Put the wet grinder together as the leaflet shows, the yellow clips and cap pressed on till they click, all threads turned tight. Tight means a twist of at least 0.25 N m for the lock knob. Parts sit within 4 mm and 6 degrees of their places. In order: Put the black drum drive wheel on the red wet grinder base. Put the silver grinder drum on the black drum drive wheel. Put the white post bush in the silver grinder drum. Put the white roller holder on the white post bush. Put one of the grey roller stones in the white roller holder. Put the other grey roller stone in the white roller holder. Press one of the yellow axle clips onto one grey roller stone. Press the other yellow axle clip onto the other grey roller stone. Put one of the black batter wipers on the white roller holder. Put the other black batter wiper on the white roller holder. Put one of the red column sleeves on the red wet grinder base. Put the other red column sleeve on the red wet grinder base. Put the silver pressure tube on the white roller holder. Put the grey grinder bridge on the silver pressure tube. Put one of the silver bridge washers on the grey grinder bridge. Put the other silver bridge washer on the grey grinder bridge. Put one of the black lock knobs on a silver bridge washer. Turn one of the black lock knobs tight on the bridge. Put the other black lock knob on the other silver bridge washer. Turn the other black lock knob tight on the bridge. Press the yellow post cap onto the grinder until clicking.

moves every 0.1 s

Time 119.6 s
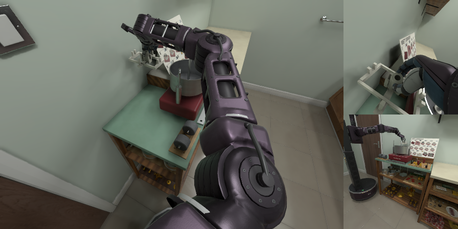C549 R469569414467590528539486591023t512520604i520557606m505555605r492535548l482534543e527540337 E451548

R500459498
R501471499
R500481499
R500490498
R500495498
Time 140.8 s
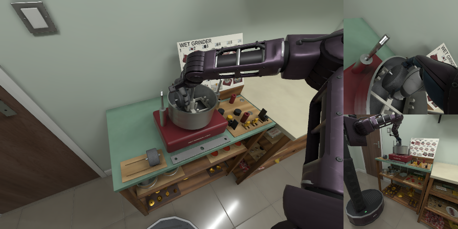C547 R511588354513599505462500592062t513502605i520576605m506576605r492536547l482535543e572526301 E492546

hold
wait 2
R499500499501500500500
R498502499501500499500
R499504499
R499504499
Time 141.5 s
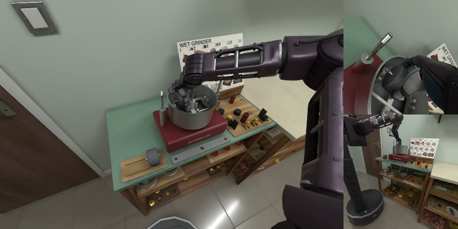C547 R510589355514599506462500592062t513502605i520576605m506576605r492536547l482535543e572527301 E492546

R499506499
R499507498e499502501
R499511498e499504502
R499514498e499506503
R499518498e500509504
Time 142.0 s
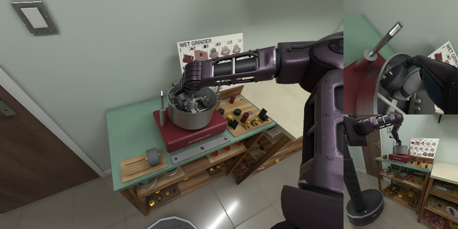C547 R510595355514599506462500592062t513502605i520576605m506576605r492536547l482535543e572529303 E492546

R499517499e499509504
R499512499e499507503
R499507499e499505502
R499502498e500502501
Re501501500
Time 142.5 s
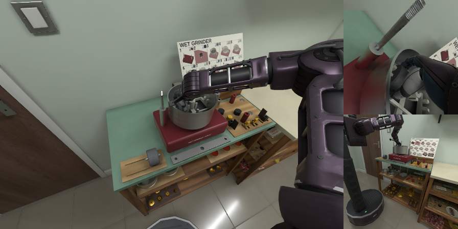C547 R510601355514599506462500592062t513502605i520576605m506576605r492536547l482535543e571532304 E492546

R499498498
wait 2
R499499499t500515500i500492500m500492499
R499498499t500501500i500500501m500499500
Rt500498500i500502500m500502500
R499496499t500496500i500504500m500504500
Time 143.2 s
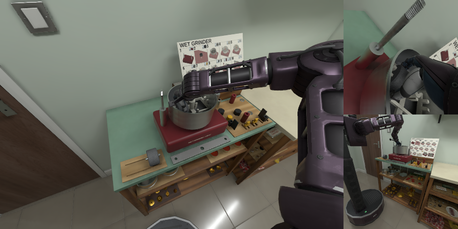C547 R510601355513599506462500592066t513500605i520578606m506578605r492536547l482535543e571533304 E492546

R499491498t500494500i500508500m500508500r500500501l500500501
R499484499t500494499r500497503l500499504
R498472499t500498500i500503500r500499505
R495461499499500500500r500499503l500499502e497478492
R481455497497500499500r500500502l501499503
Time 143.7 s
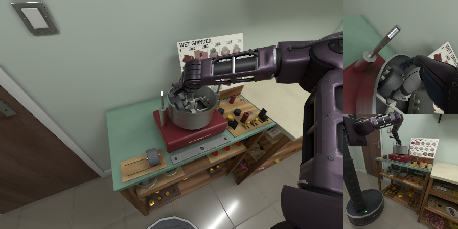C547 R510591355513599505462500592079t513494605i520586606m506586605r492534551l482533546e571527302 E492546

R465454494495501497500t500499500r500500502
R455458484492501496500t500499500
R453463473491501496500r500500502l500500501
R456472461490500497500l500500501e462476496
R460484453490500497500r500500502l500500501e462473490
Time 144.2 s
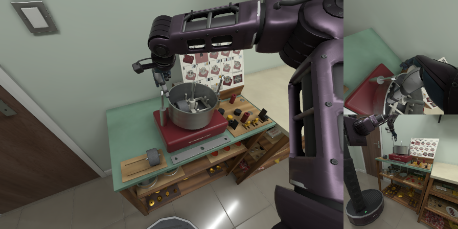C547 R490571345519598492463515592079t513493604i520585606m506586605r492534554l482533549e554514302 E492546

R467504450490501496500e466480492
R473525452489501496500e470495500
R482544462489501496500
R489556473489501496500
R494563482489501496500
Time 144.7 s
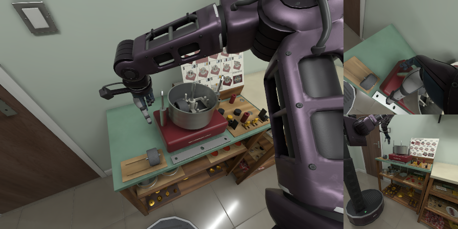C547 R479585324525593474467534588080t513493604i520585606m506586605r492534555l482533550e539514303 E492546

R496564488490501497500
R498561492491501497500
R498554495493501498500
R499545497495501498500e493535512
R499536498497500499500e497534510
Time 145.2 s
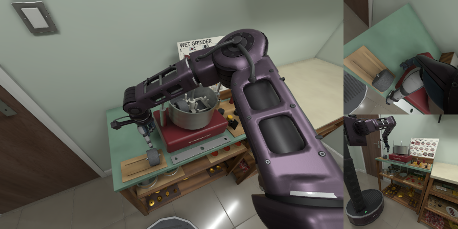C547 R478614319529587460470548582080t513493604i520585606m506586605r492534555l482533550e532533312 E492546

R500525499e500527507
R500517499499500500500e502521505
R500508499
hold
R499500499
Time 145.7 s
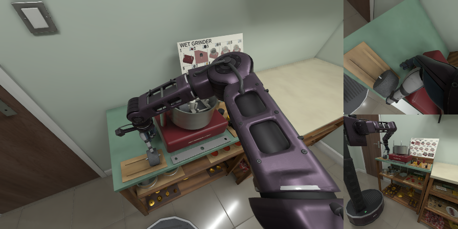C547 R478622319530586458470550581080t513493604i520585606m506586605r492534555l482533550e533541314 E492546

hold
hold
R501506496
R502513492
R504520487500500499500
R504523486e503521503
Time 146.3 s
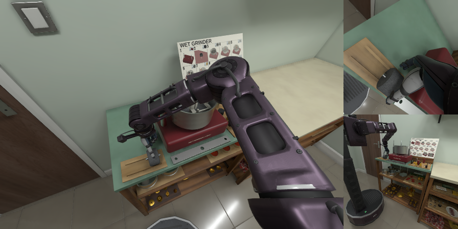C547 R479628316530586458470550581080t513493604i520585606m506586605r492534555l482533550e532544314 E492546

R503521487e505523503
R503515491e504516502
R501507495e499503500
Re500501500
hold
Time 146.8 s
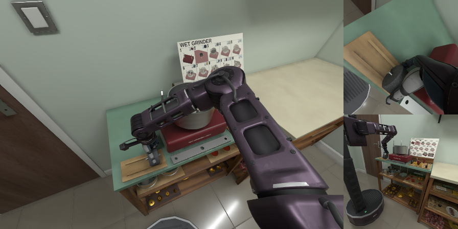C547 R480633313530586459471550582080t513493604i520585606m506586605r492534554l482533550e533550315 E492546

R500501498r499500502
hold
Rt500512500i500490500m500488500
Rr500500501
Rt500510500i500492499m500488500
Rt500499500i500504499m499500500
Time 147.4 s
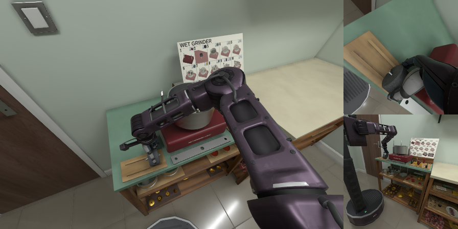C547 R480633313530586459471550582064t513500604i520577606m506577605r491534554l482533550e533550315 E492546

Rt500511501i499498501m499495500r500501500l500500499
Rt501524500i499492501m499489499r500501498l500500498
Rt501532498i499486501m500485498l501500498
Rr500500498l501501498
Rt502531496i499487500m500484497r500500498l501501498
Rr500500498
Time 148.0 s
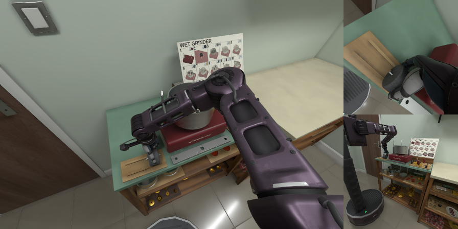C547 R480633313530586458470550581062t512502605i519577606m505576605r492535551l483534547e533550315 E492546

R500497499r500500498l500500498
R500489499m500484498r500500498l500500498
R499476499501500500500
R499461500502500501500t500530497r500501498l500500498
R500447499503500501500e511464495
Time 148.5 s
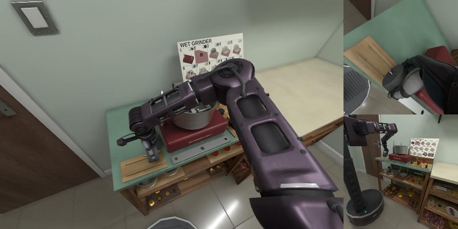C547 R480622313530587460470548582062t513503605i519578606m505578605r492535548l482534544e535545314 E492546

R502436497504500501500e512455491
R505432494504499501500e512441483
R508430491505499502500e513433474
R513431486505500502500e517433466
R519433482505500502500e525442463
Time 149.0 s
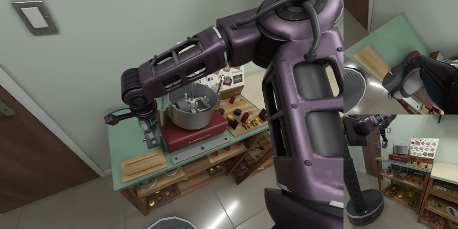C547 R485589309527591468468540586062t513503605i519578606m505578605r492536548l482533543e542516304 E492546

R526437479505500502500e534452461
R532442476506500502500e540459457
R540448475506500502500e549470455
R548456476506500502500e559485458
R555467485506499502500e566503462
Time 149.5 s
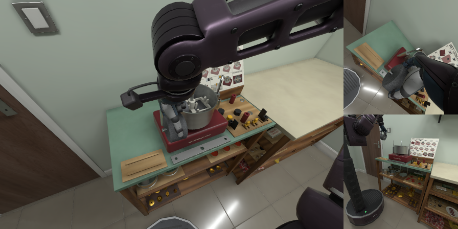C547 R504564299522595478466528590062t513503605i519578606m506577605r492536548l482533543e565499284 E492546

R561478498506499502500e567513461
R560490516506500501500e561525469
R553499534506500501500e551534483
R542507549506499502500e536537496
R531512559506499502500e523535507
